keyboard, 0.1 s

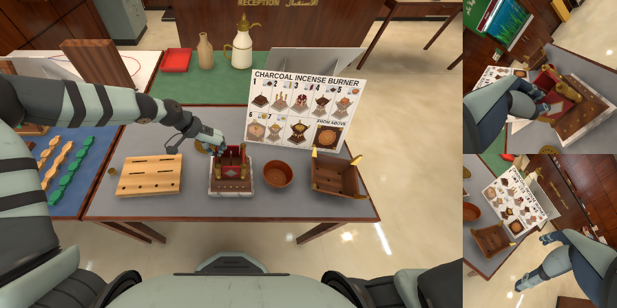R 472 239 179, 0 100 0, 0 0 100, 81, tips 13 -11 103, 20 89 104, 5 90 105, -9 34 55. L -50 492 339, 8 100 -2, -100 8 -3, 1, tips 12 -31 104, 18 -44 105, 4 -45 105, -8 -36 47. Base. Head 0 55. Camera 657, 0 82 57, 100 0 0

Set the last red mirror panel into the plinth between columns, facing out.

L> d2 f1 x1 thumb -1 0 1
